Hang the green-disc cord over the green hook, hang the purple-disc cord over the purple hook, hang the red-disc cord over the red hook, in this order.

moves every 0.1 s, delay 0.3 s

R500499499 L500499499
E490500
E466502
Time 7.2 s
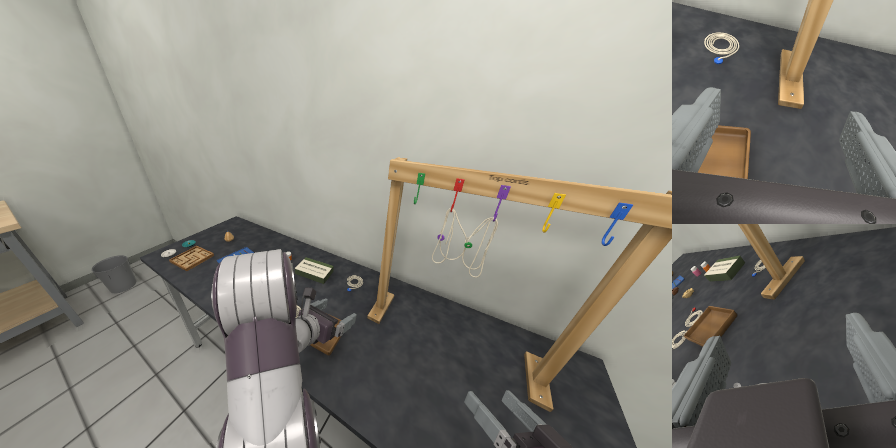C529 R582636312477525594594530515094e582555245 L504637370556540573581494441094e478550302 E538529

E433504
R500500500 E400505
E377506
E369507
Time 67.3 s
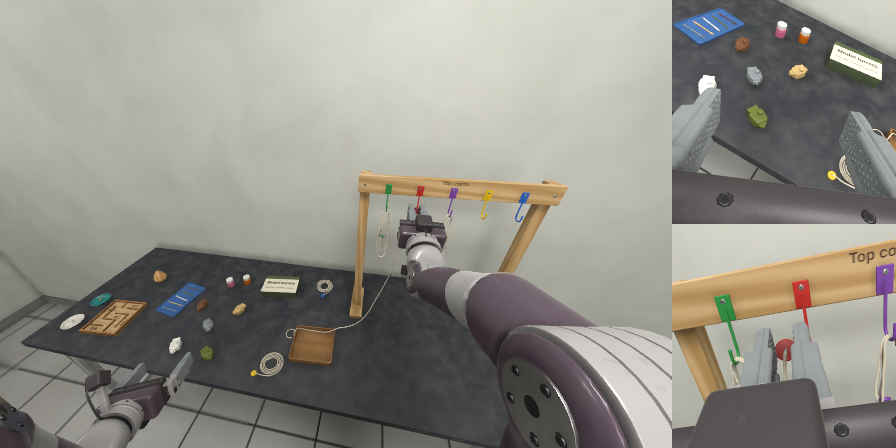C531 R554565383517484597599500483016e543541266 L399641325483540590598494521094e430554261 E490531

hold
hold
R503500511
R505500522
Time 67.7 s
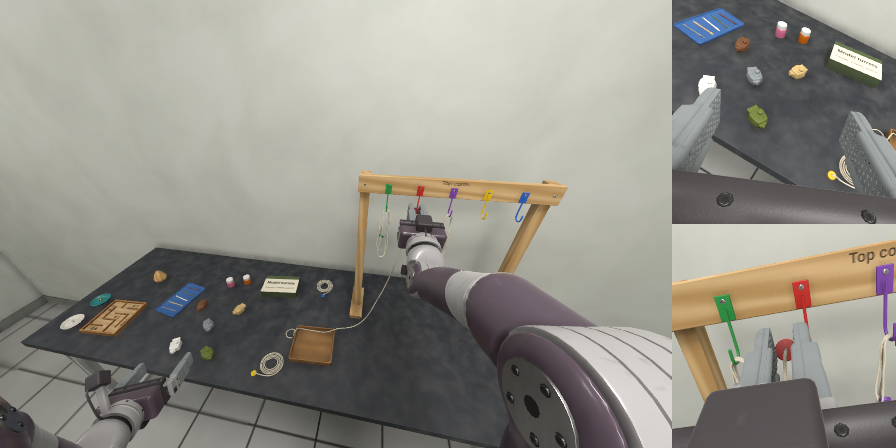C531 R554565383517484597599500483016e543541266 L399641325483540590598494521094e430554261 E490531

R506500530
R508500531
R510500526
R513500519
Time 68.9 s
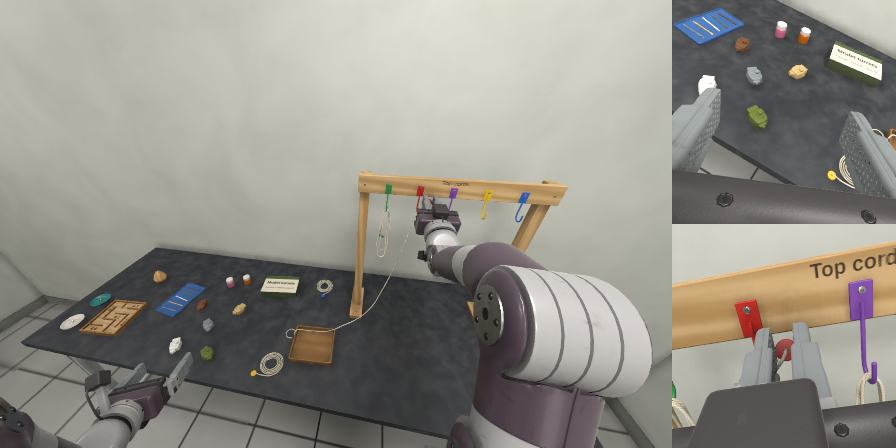C531 R570567397516484597599500484016e547543282 L399641325483540590598494521094e430554261 E490531

R496537487499501500500
R496540487496501501500
R498547493490501502500
R500554499485501503500
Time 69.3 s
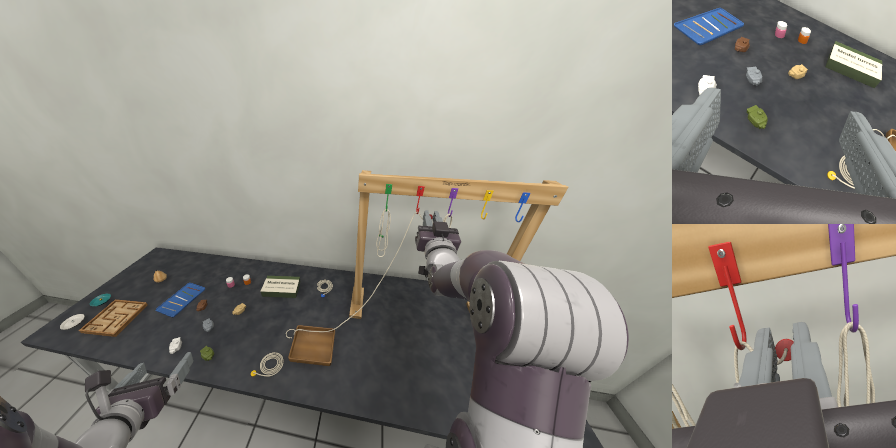C531 R570583393517486597598500483016e548545286 L399641325483540590598494521094e430554260 E490531

R500559502482502504500
R500559502481502504500
R500559502481501504500
R500559501481500504500
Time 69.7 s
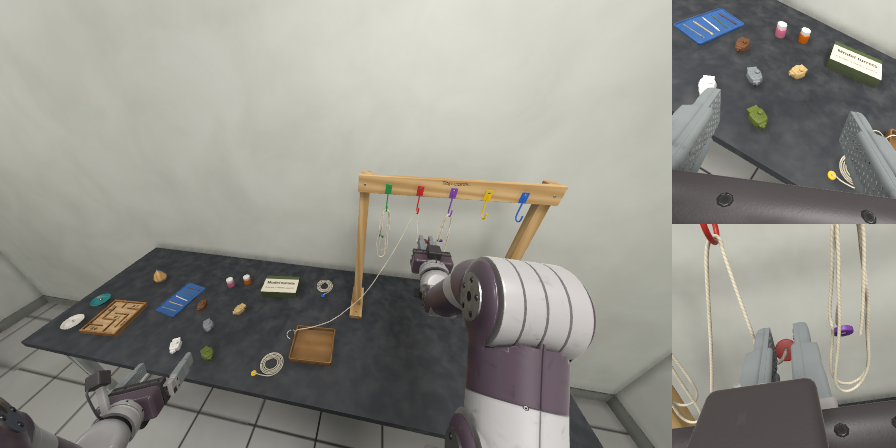C531 R569603393519504598598501481016e549548293 L399641325483540590598494521094e430554261 E490531

R500559501481500504500
R500558500481500503500
R499558500481500503500
R499558500481500504500
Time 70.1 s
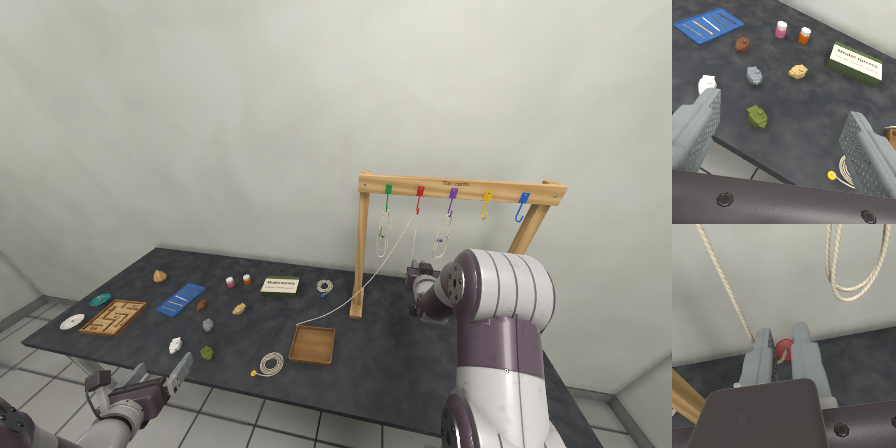C531 R570632394519534592598501480016e551554302 L399641325483540590598494521094e430554260 E490531

R499558499481500504500
R500557499481499504500
R500553499482499504500
R499547498484500503500
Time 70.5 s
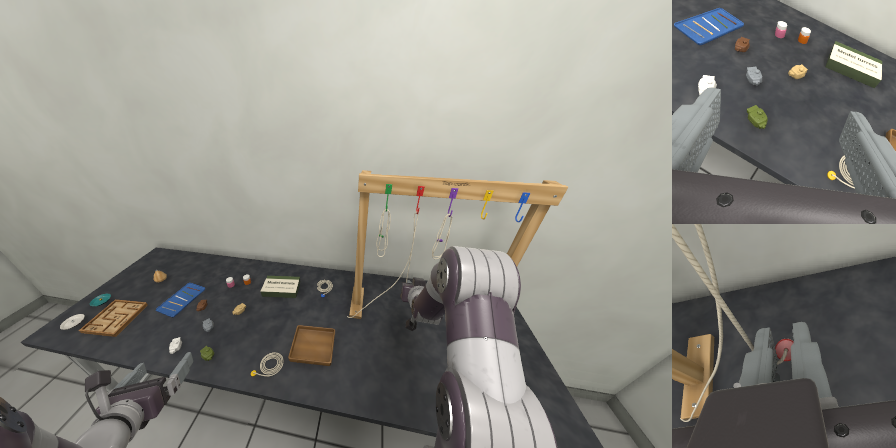C531 R569654395517556581598500480016e553562314 L399641325483540590598494521094e430554260 E490531

R499535498488500502500
R499524498492500502500
R500512498496500501500
hold
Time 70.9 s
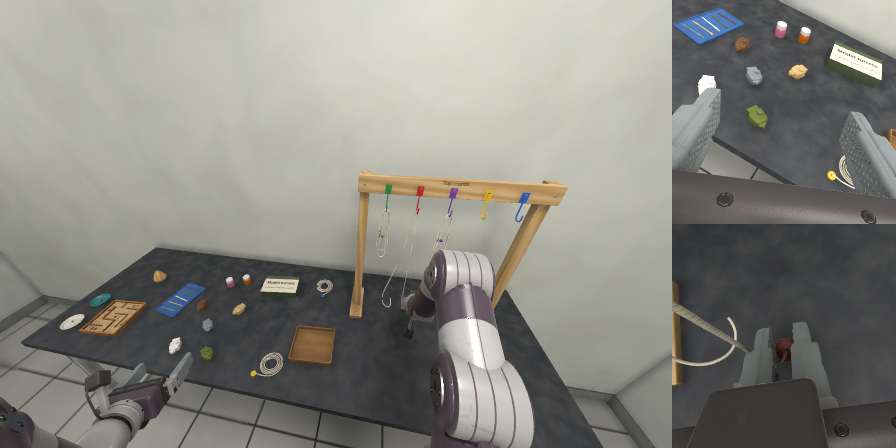C531 R569674395513574566598500481016e555571323 L399641325483540590598494521094e430554260 E490531

hold
R500498499500500500500
hold
hold
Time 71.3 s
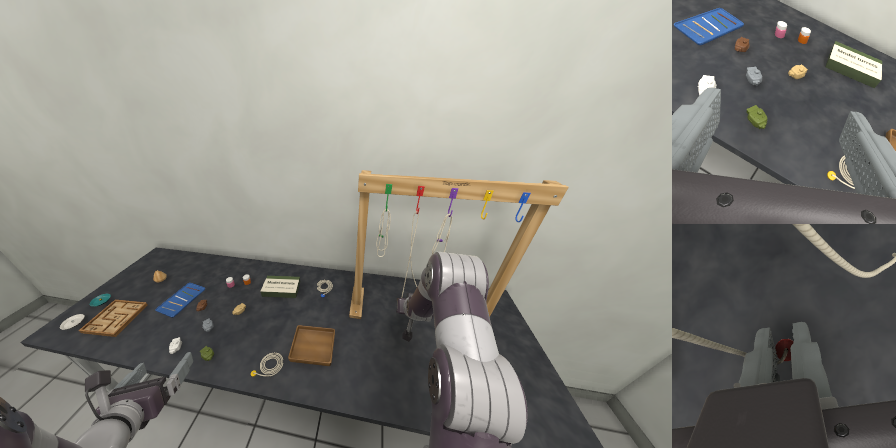C531 R569678394513576563598500481016e555573325 L399641325483540590598494521094e430554260 E490531

hold
hold
hold
hold
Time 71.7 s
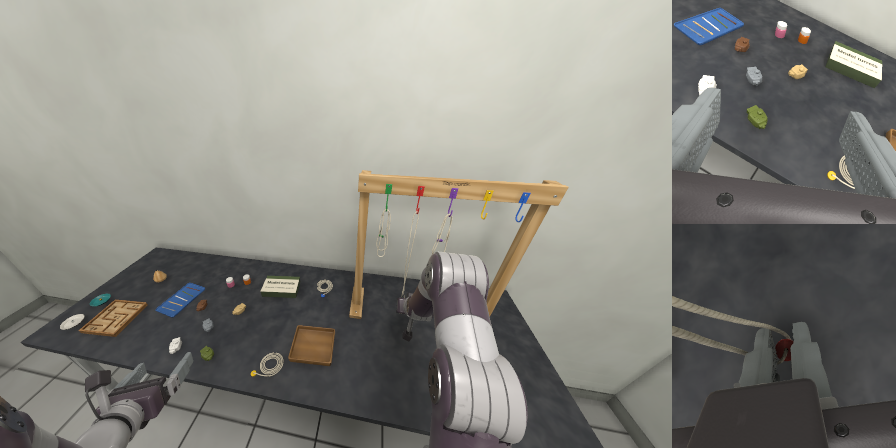C531 R569677394513577563598500481016e555573325 L399641325483540590598494521094e430554260 E490531

hold
hold
hold
hold
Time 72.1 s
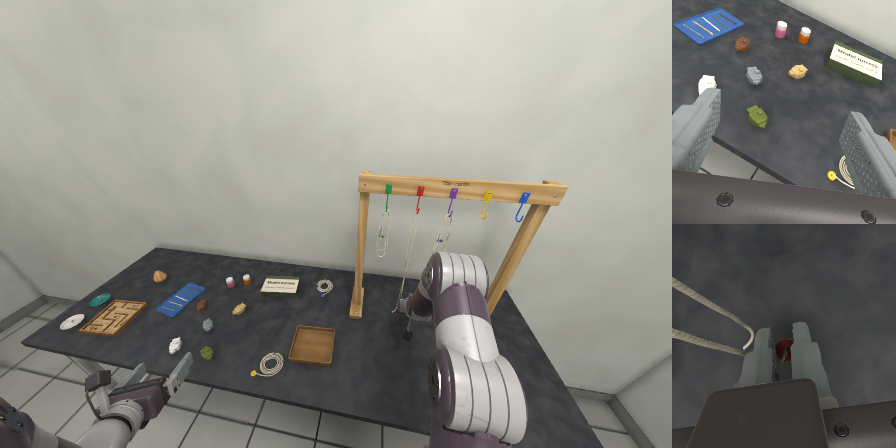C531 R569677394513576563598500481016e555573325 L399641325483540590598494521094e430554260 E490531

hold
hold
hold
hold
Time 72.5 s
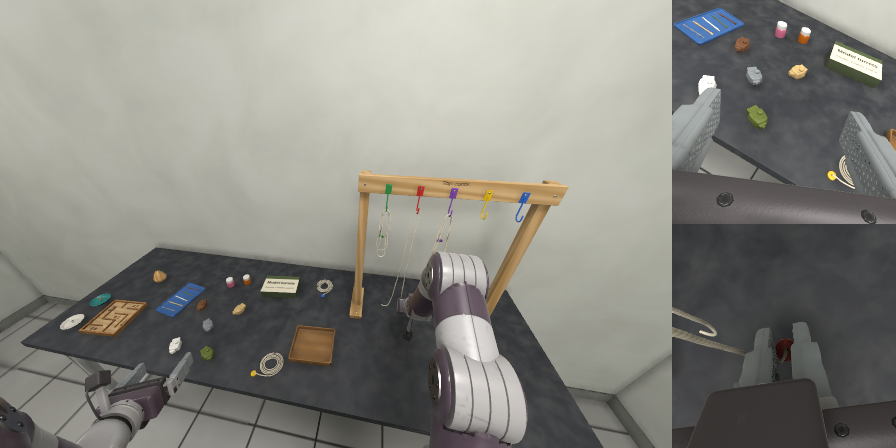C531 R569677394513576563598500481016e555573325 L399641325483540590598494521094e430554260 E490531

hold
hold
hold
hold
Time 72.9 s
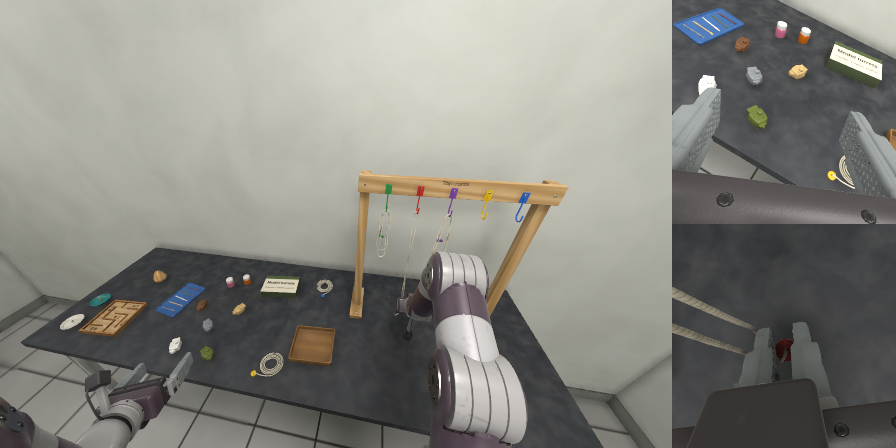C531 R569677394513576563598500481016e555573325 L399641325483540590598494521094e430554260 E490531

hold
hold
hold
hold
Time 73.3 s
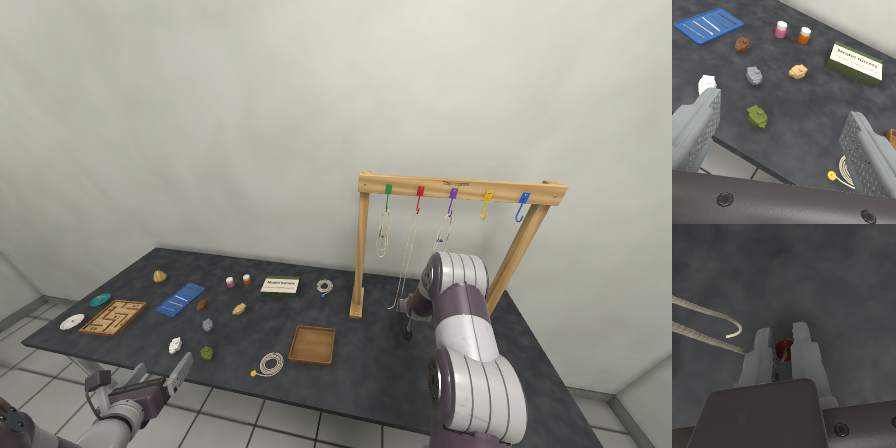C531 R569677394513576563598500481016e555573325 L399641325483540590598494521094e430554260 E490531

hold
hold
hold
hold
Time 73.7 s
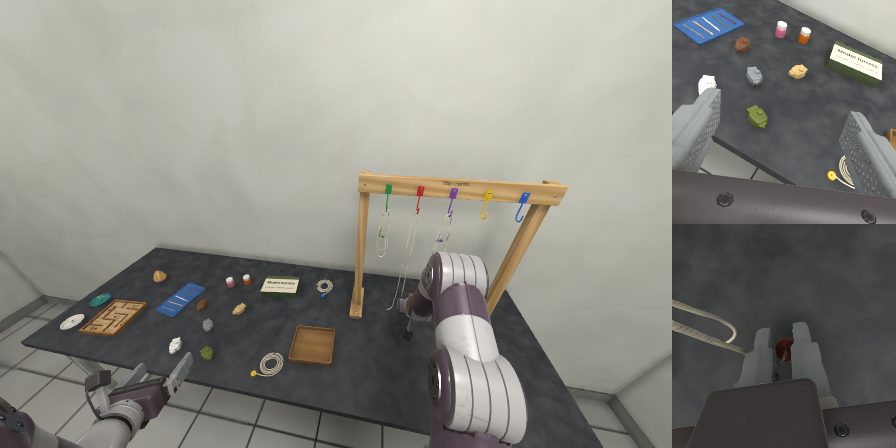C531 R569677394513576563598500481016e555573325 L399641325483540590598494521094e430554260 E490531

hold
hold
hold
hold
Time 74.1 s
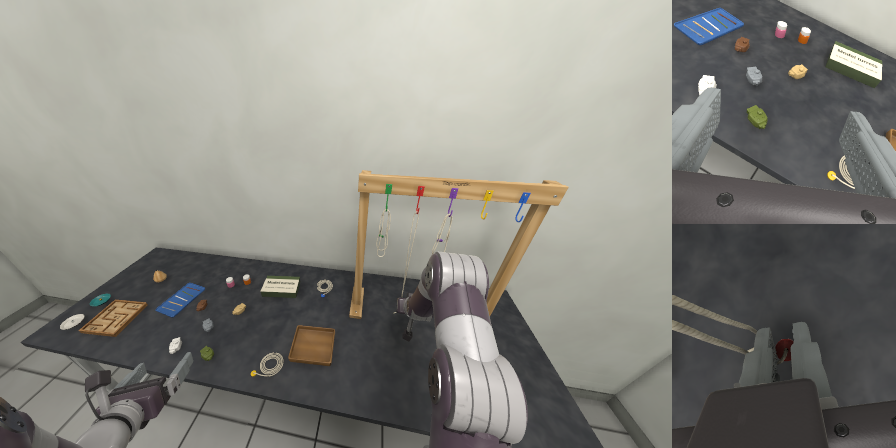C531 R569677394513576563598500481016e555573325 L399641325483540590598494521094e430554260 E490531

hold
hold
hold
hold
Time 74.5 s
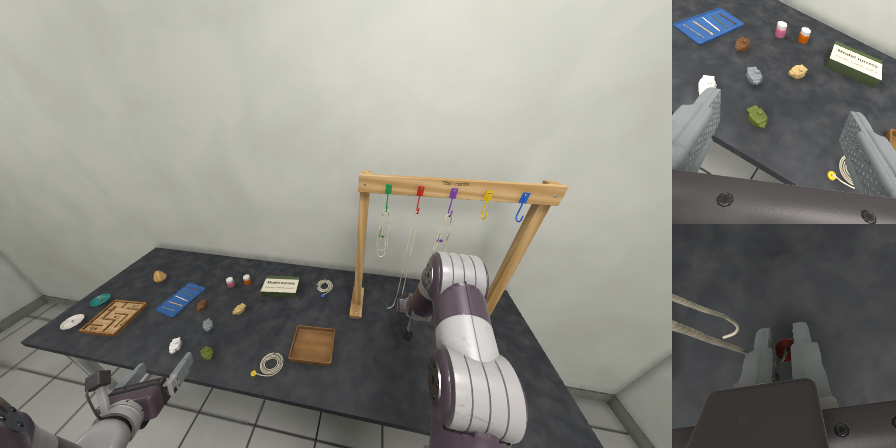C531 R569677394513576563598500481016e555573325 L399641325483540590598494521094e430554260 E490531

hold
hold
hold
hold
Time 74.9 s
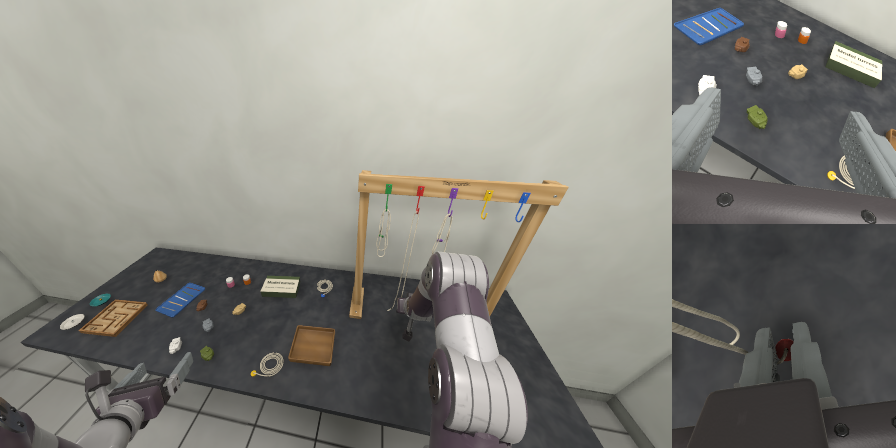C531 R569677394513576563598500481016e555573325 L399641325483540590598494521094e430554260 E490531

hold
hold
hold
R500498498500500500513
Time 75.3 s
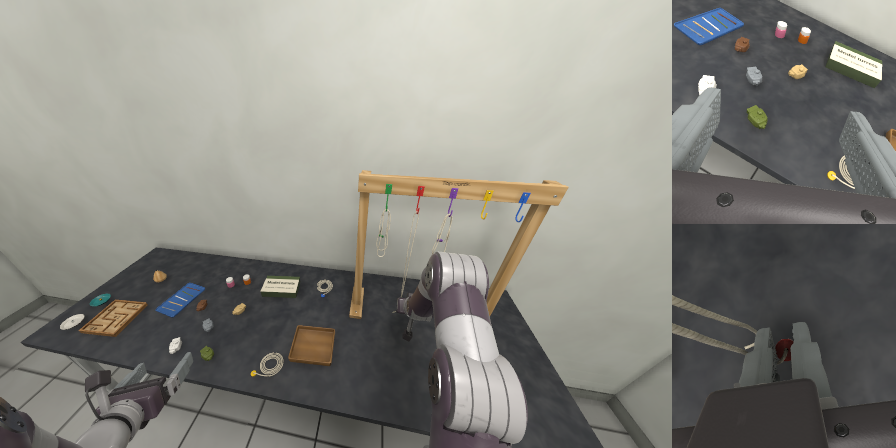C531 R569677394513576563598500481016e555573325 L399641325483540590598494521094e430554260 E490531

R500496497500500500518
R499490492
R497485487
R496482481
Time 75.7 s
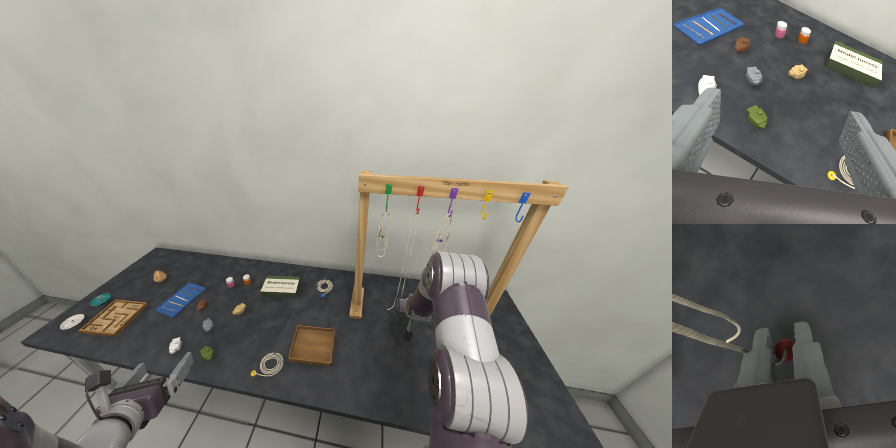C531 R569677394513577563598500481034e555572324 L399641325483540590598494521094e430554260 E490531

R496482476
R495482470
R494483464500500500503
R493484462
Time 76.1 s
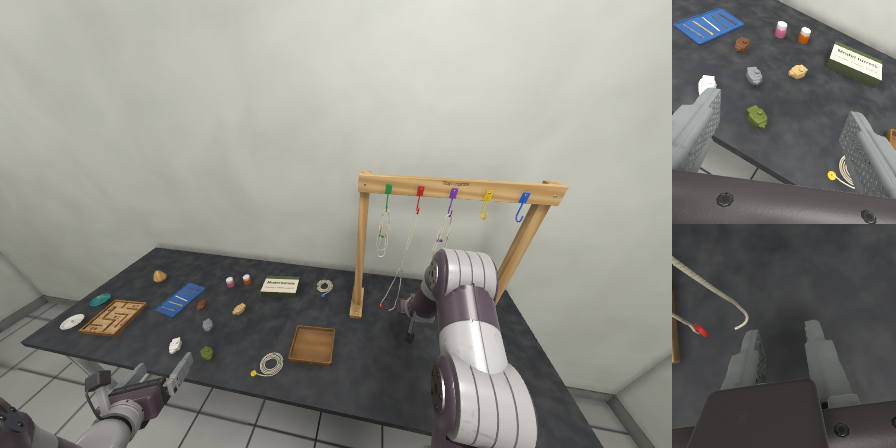C531 R568670387513576563598500481034e554565318 L399641325483540590598494521094e430554260 E490531

R493484464
R495487471
R497492479
R498496489
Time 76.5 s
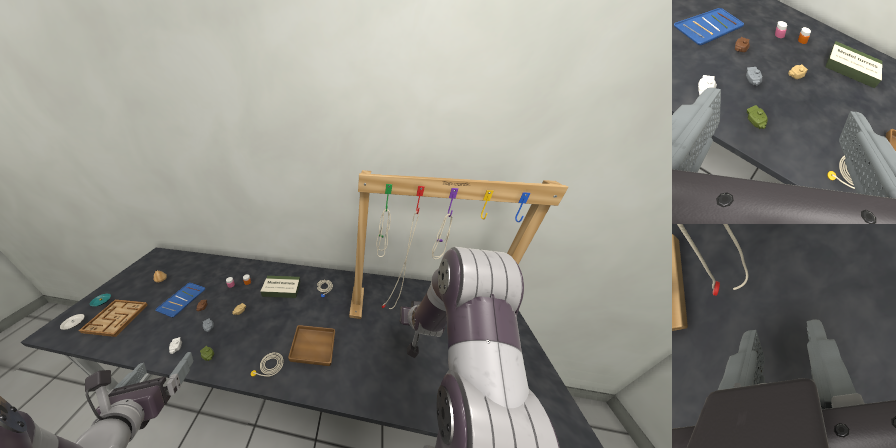C531 R565663372513576564598500481037e552557307 L399641325483540590598494521094e430554260 E490531

hold
hold
hold
hold
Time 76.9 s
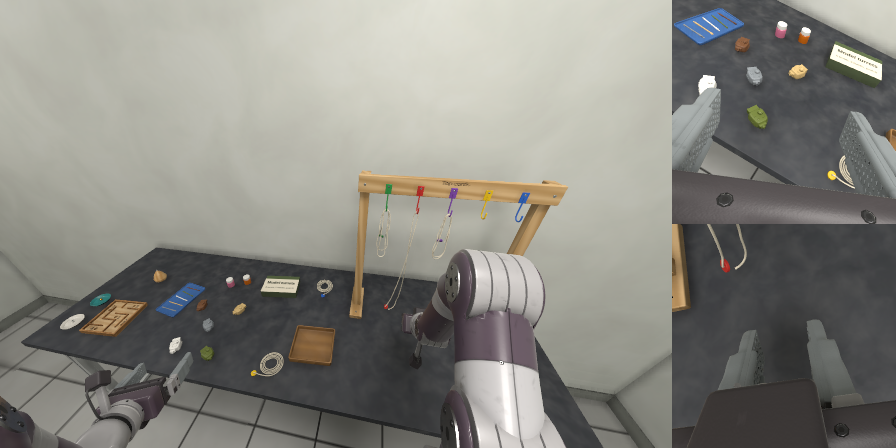C531 R564661367513576563598500481037e551554302 L399641325483540590598494521094e430554261 E490531

hold
hold
hold
hold
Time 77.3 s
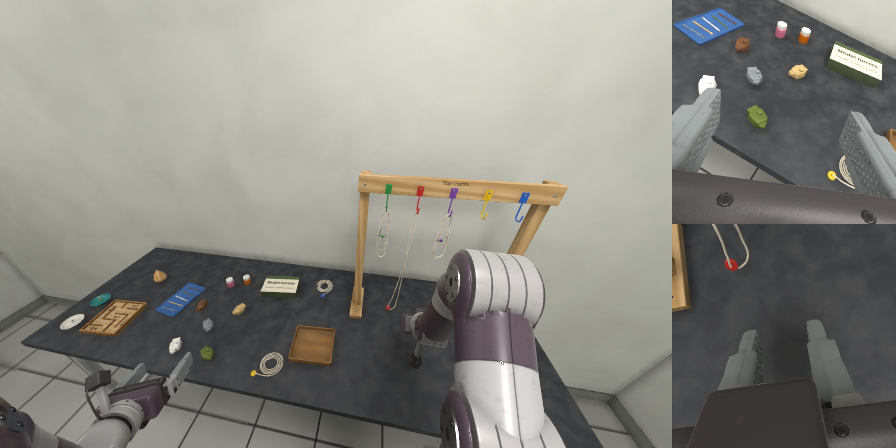C531 R564661367513576563598500481037e551554302 L399641325483540590598494521094e430554260 E490531

hold
hold
hold
hold
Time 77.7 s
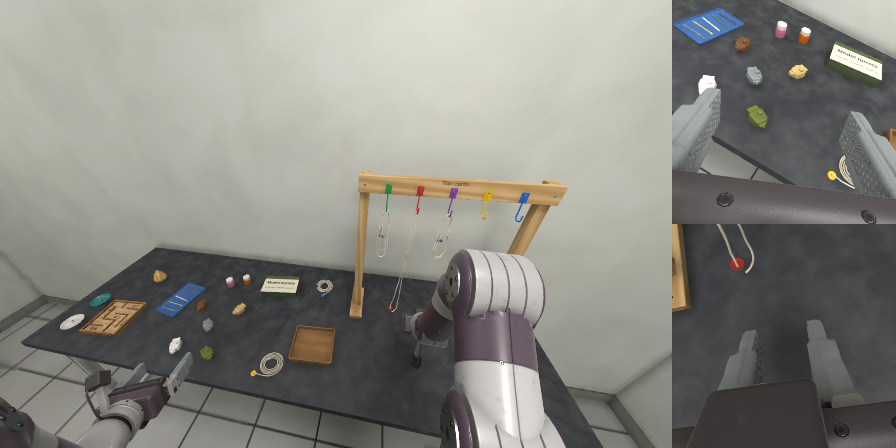C531 R564661367513576563598500481037e551554302 L399641325483540590598494521094e430554260 E490531

hold
hold
hold
hold
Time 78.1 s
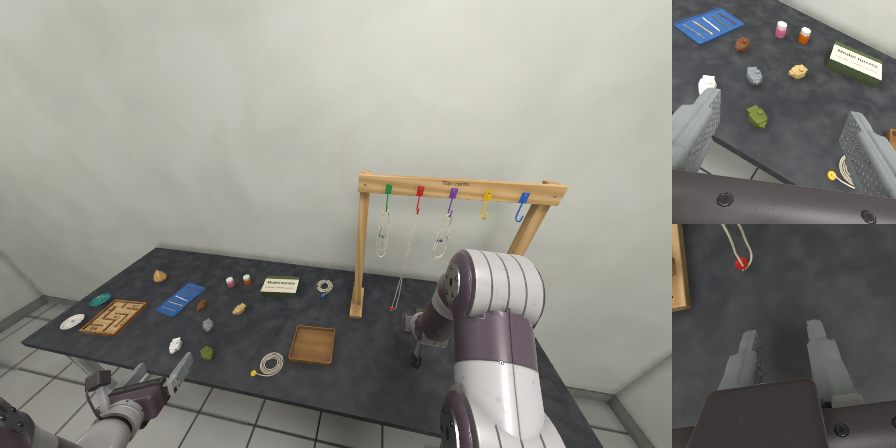C531 R564661367513576563598500481037e551554302 L399641325483540590598494521094e430554260 E490531

hold
hold
hold
hold
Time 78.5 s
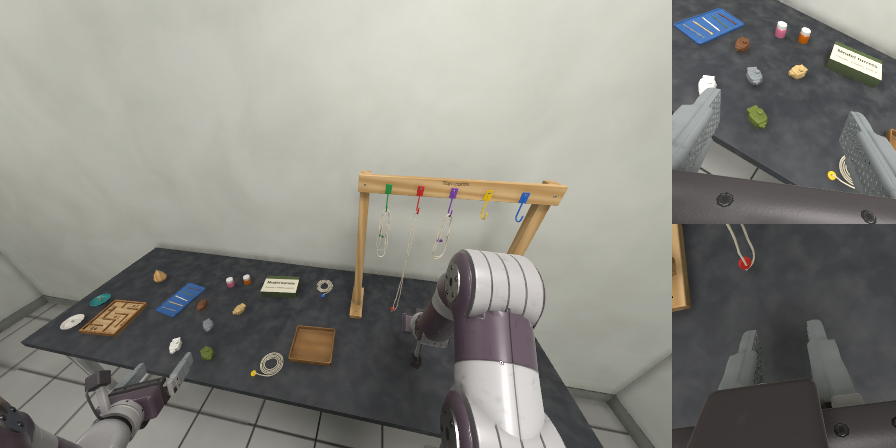C531 R564661367513576563598500481037e551554302 L399641325483540590598494521094e430554260 E490531

hold
hold
hold
hold
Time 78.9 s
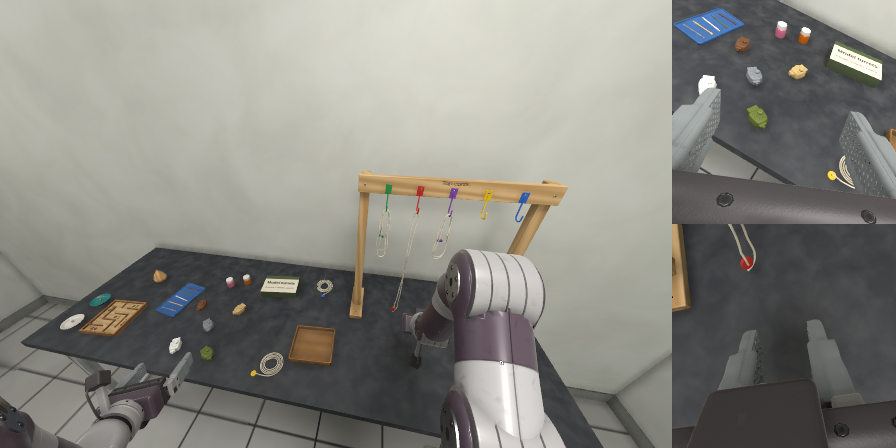C531 R564661367513576563598500481037e551554302 L399641325483540590598494521094e430554260 E490531

hold
hold
hold
hold
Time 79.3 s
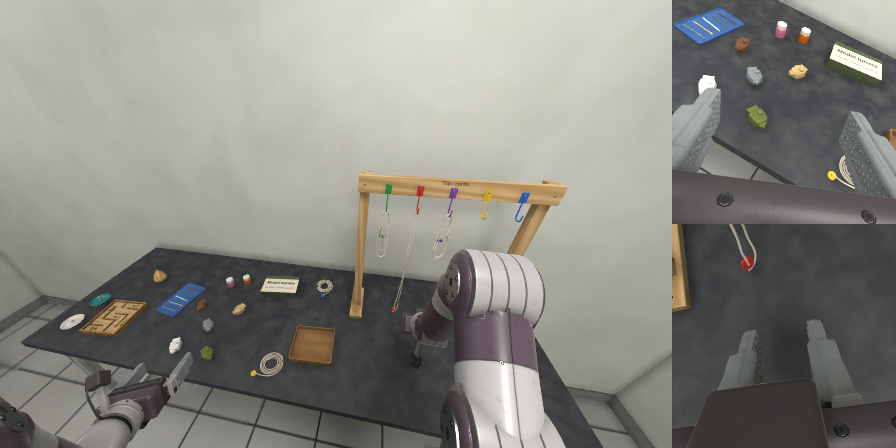C531 R564661367513576563598500481037e551554302 L399641325483540590598494521094e430554260 E490531

hold
hold
hold
hold
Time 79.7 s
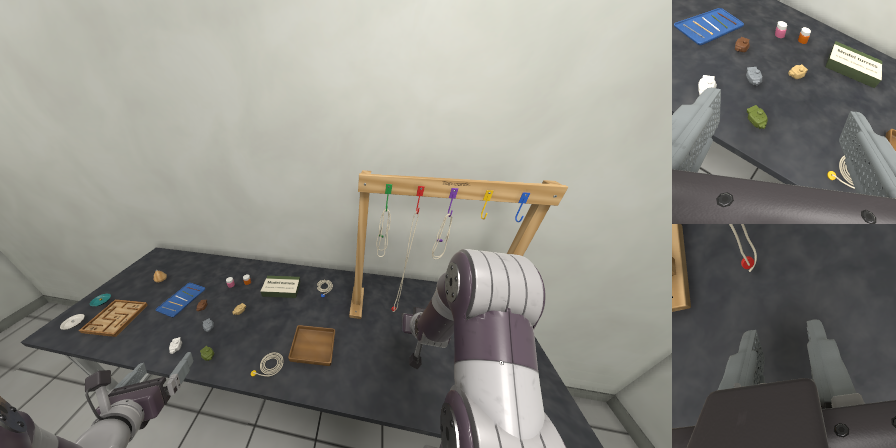C531 R564661367513576563598500481037e551554302 L399641325483540590598494521094e430554260 E490531

hold
hold
hold
hold
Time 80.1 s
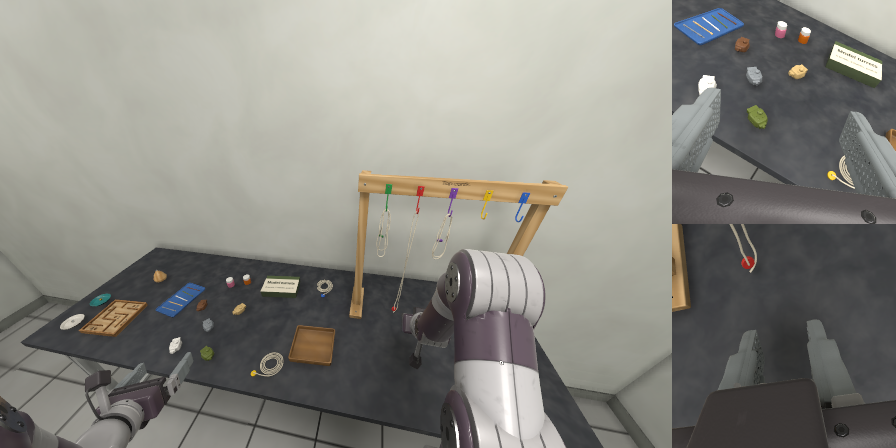C531 R564661367513576563598500481037e551554302 L399641325483540590598494521094e430554260 E490531

hold
hold
hold
hold
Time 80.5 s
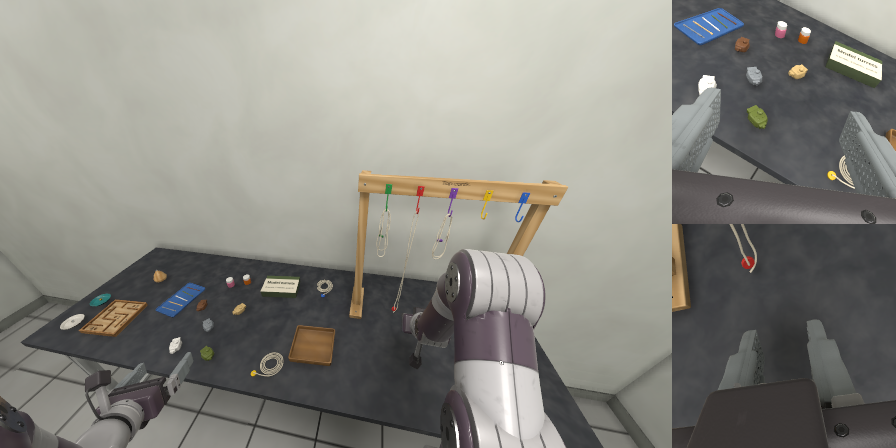C531 R564661367513576563598500481037e551554302 L399641325483540590598494521094e430554260 E490531

done
